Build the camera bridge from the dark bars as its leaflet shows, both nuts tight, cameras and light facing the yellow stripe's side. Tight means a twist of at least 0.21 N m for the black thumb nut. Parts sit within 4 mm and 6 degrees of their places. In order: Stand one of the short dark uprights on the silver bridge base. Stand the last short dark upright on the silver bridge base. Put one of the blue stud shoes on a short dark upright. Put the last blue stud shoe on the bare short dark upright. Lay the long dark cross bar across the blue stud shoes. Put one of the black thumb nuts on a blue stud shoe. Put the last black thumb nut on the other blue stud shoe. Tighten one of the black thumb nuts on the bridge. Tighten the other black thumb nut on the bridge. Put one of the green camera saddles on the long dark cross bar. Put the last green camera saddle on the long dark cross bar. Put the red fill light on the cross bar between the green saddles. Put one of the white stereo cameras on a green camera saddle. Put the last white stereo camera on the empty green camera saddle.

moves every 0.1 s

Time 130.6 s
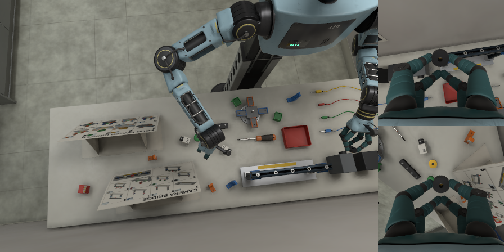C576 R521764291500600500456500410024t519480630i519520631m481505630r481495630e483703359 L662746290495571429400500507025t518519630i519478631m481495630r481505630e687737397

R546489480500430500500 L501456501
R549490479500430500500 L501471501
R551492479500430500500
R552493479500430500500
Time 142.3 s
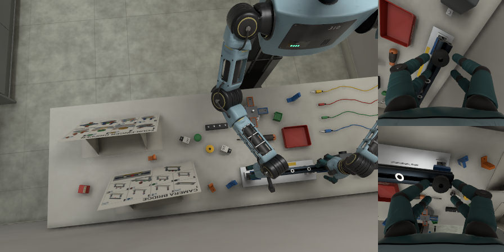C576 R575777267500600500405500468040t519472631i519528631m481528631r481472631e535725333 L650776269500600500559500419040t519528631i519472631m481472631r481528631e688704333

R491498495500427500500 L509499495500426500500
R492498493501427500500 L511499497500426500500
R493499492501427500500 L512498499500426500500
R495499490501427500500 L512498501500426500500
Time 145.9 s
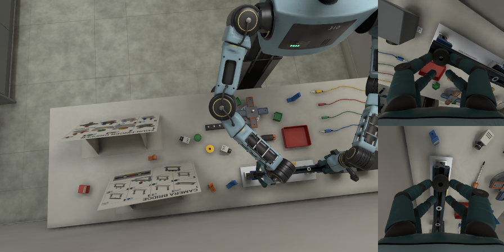C576 R581776264500600500482500598030t519476631i519523631m481516631r481484631e529707320 L651776276501600501415501448028t519522631i519478632m481484631r481516631e683722345

Rm500495500r500505500 Lm500505500r500495500
Rm500495500r500505500 Lm500505500r500495500
Ri500501500m500495500r500505500 Lr500495500
Rm500495500r500505500 Lm500505500r500495500
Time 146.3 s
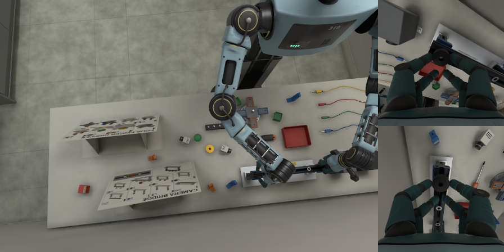C576 R581776264500600500482500598031t519476631i519523631m481510631r481489631e529707320 L651776275501600501415501448028t519522631i519478632m481489631r481511631e683722345

Rm500495500r500505500 Lm500505500r500495500
Rm500495500r500505500 L500499501r500495500
Rt500501500i500499500m500499500r500501500 Lm500505500r500495500
Rt500507498i500490498m500491496r500509496 Lt500496499i500506498m500504498r500496498
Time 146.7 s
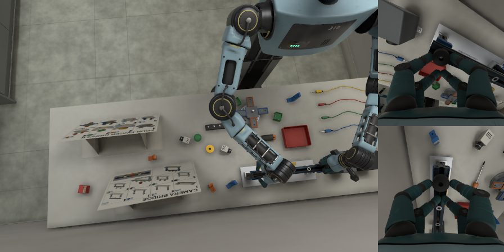C576 R581776264500600500482500598030t519477631i519523631m481507631r481493631e529707320 L651776275501600501415501448028t519522631i519478632m481493631r481506632e683722345

Rt500505500i500496501m500497500r500503500 Lt500490497i500515495m500512494r500489494
Rt500501500i500499500m500498499r500502499 Lt500485495i500523491m500519489r500481489
Rt500506498i500491497m500490495r500510495 Lt500485494i500524490m500520488r500480487
Rt500511496i500482493m500482490r500518490 Lr500480488
Rt500515494i500478491m500478487r500522487
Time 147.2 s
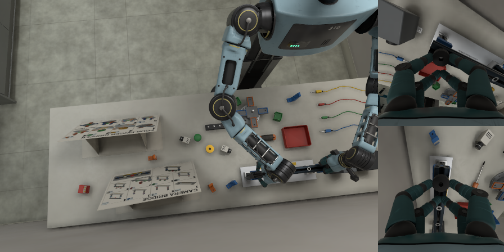C576 R581776264500600500482500598026t519479631i519521631m481505631r481494631e529707320 L651776275501600501415501448023t519520630i519480631m481494630r481505630e683722345

R499499501499502500500t500514495 L500499501499502500500t500486495i500524490
R499499499499516500500i500478492 L502499502499515500500
R500499496499534500500 L504499504500532500500
R499499493500553500500 L508499504500550500500
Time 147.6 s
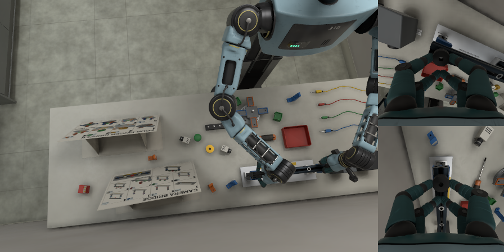C576 R581776263500600500496500600024t519480630i519520630m481505630r481495630e530708320 L651776276501600500409501459023t519520630i519480631m481494630r481505630e684722345

R498499491500566500500e512501498 L510499504500563501500
R496499490500574500500 L511499502500570501500
R493499491499577500500 L511499500500573500500
R490499493499578500500 L511499497500574500500e512483492
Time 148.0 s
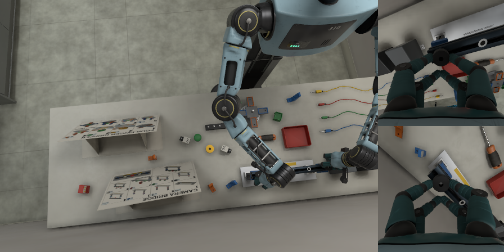C576 R580776260500600500566500576024t519480630i519520631m481505630r481495630e533708320 L655776276500600500404500530023t519520630i519480631m481494630r481505630e689718345

R489499495499579500500 L510499495500575500500
R487499498500579500500 L508499493500575500500
R487499500500579500500 L507499491500575500500
R487499503500579500500 L504499490500575500500
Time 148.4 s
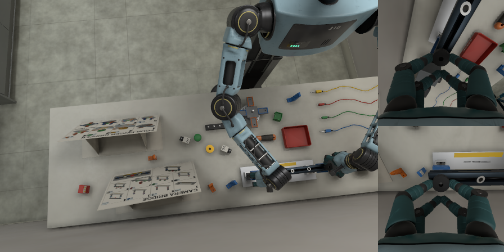C576 R576776258500600500600500499024t519480630i519520631m481505630r481495630e532711321 L657776273501600499457501590023t519520630i519480631m481494630r481505630e692713342

R487499506500579500500 L502499490500575500500
R489499508500579500500 L499499490500575500500
R490499510500579500500e494511509 L497499490500575500500
R493499512500579500500e495511510 L495499491500575500500
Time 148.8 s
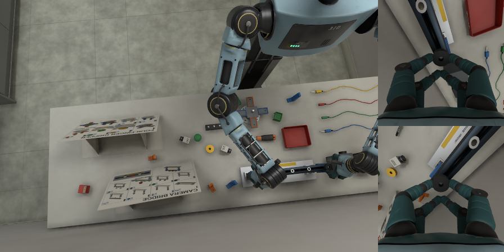C576 R573776260500600500564500423024t519480630i519520631m481505630r481495630e530715324 L658776270500600499537500593023t519520630i519480631m481494630r481505630e691710339

R495499514500579500500e496512510 L493499492500575500500
R498499514500579500500 L491499494500575500500
R500499514500579500500 L489499496500575500500
R503499514500578500500 L488499498500575500500
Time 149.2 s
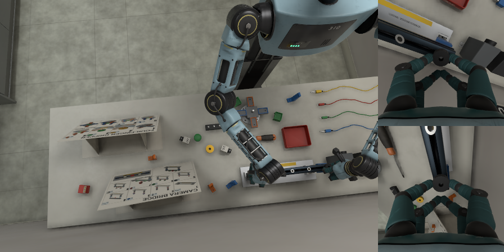C576 R571776264500600500483500401024t519480630i519520631m481505630r481495630e529719328 L655776267499600500593501536023t519520630i519480631m481494630r481505630e688707336

R506499513500578500500 L488499500500574500500e493491491
R508499512500579500500 L488499503500574500500
R510499510500579500500 L489499505500575500500
R511499507500579500500 L490499508500575500500
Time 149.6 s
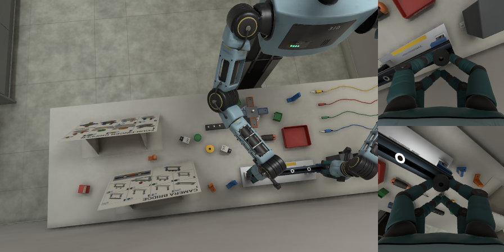C576 R574776267500600500414500449024t519480630i519520631m481505630r481495630e533725333 L651776267500600500590501457023t519520630i519480631m481494630r481505630e687705333

R512499504500578500500 L491499510500575500500
R511499502500572500500e524505504 L493499511500575500500
R510499500500562500500 L495499512500573500500
R506499499500542500500 L497499512500568500500
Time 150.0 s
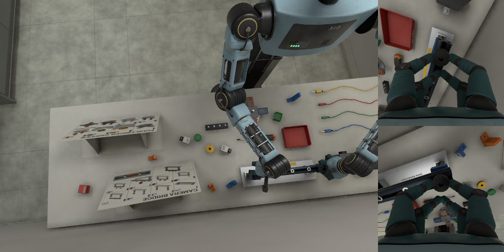C576 R577776268500600500404500526024t519480630i519520631m481505630r481495630e540727335 L649776270500600501530501405023t519520630i519480631m481494630r481505630e688704333

R503499500 L499499511500559500500
L501499508500540500500
R500499501499503500500 L500499505500522500500
hold
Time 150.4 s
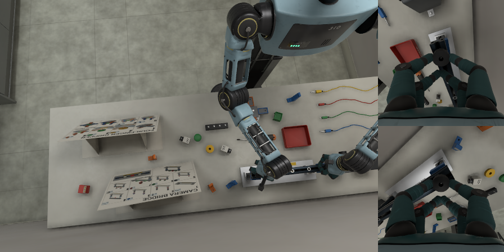C576 R578776268500600500411500545024t519480630i519520631m481505630r481495630e542727335 L649776272500600501479501402023t519520630i519480631m481494630r481505630e691703334

L500499502
hold
Rt500513496i500478491
hold
hold
hold
L500498502
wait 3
Rt500507498i500488496m500489495r500511495 Lt500493498i500513496m500510495r500490495
Rt500501500i500501500m500501500r500501500 Lt500501500i500501500m500499500r500499500
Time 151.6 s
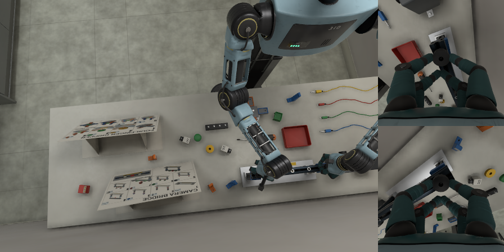C576 R578776267500600500411500545025t519479630i519521631m481505631r481494631e542728335 L649776273500600501476501403024t519521630i519480631m481494630r481505630e691703334

Rt500498500i500502500m500502500r500498500 Lt500502500i500498500m500498500r500502500
Rt500496500i500504500m500504500r500496500 Lt500504500i500496500m500496500r500504500
Rt500489500i500510500m500515500r500484500 Lt500510500i500489500m500485500r500516500
Rt500489500i500511500m500520500r500480500 Lt500511500m500481500r500520500
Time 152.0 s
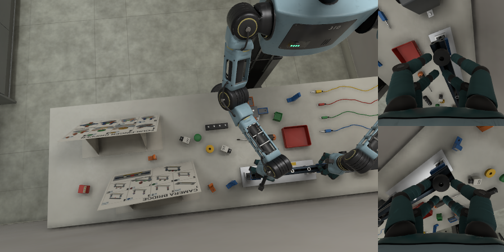C576 R578776267500600500411500545039t518472631i519527631m481514631r481486631e542728335 L649776273500600501476501403038t519528631i519474631m481485631r481514631e691703334

Rt500495500i500505500 Lt500506500i500496499
Rt500502500i500499500 Lt500498500m500491500r500510500
R498499502500492500500 L499500500500492500500i500502500m500496500r500505500
R496499503500477500500r500498500 L499500497500476500500e495499497
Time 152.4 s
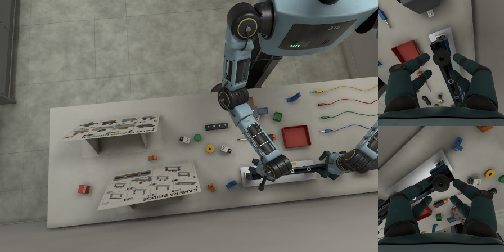C576 R578776268500600500409500541042t518471631i519529631m481527631r481473631e542728335 L649776273500600501480501402041t519529631i519472631m481473631r481527631e691703334

R493499503500459500500 L499499494500458500500
R490500503500444500500 L500499492500443500500
R488500501500434500500 L501499491500433500500
R488500500500430500500 L504499491499428500500
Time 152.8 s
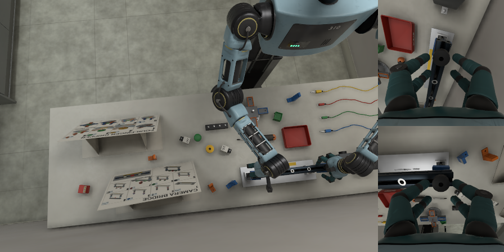C576 R575776268500600500401500483041t518472631i519529631m481528631r481472631e537727334 L649776270500600501540501408040t519528631i519472631m481473631r481528631e689703333

R489499497500428500500 L506499492499426500500
R490499495500427500500e483484486 L509499493500426500500
R492499493501427500500e486482485 L510499495500426500500
R493499492501427500500 L512500498500425500500
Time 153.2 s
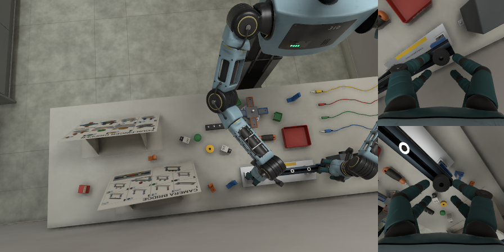C576 R572776266500600500444500417041t518472631i519528631m481528631r481472631e531722331 L652776267499600500594501466040t519528631i519472631m481473631r481528631e687705334

R495499490501427500500 L512500500500425499500e502503503
R497499490500427500500 L512499502500425500500
R499499490500427500500 L511499505500426500500
R502499490500427500500 L510499508500426500500
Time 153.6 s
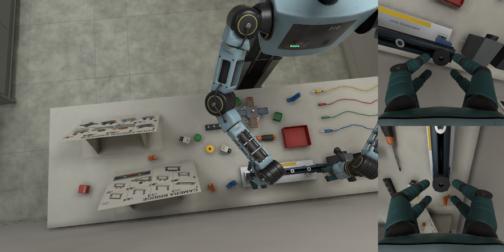C576 R572776262500600500521500402041t518472631i519528631m481528631r481472631e529717327 L655776267500600500589501546040t519528631i519472631m481473631r481528631e689707335

R505499491500427500500 L509500510500425500500
R507499492500427499500 L508500511500425500500
R508499493500427500500 L505500512500425500500
R509499495500427500500 L503499513500426500500e504508509
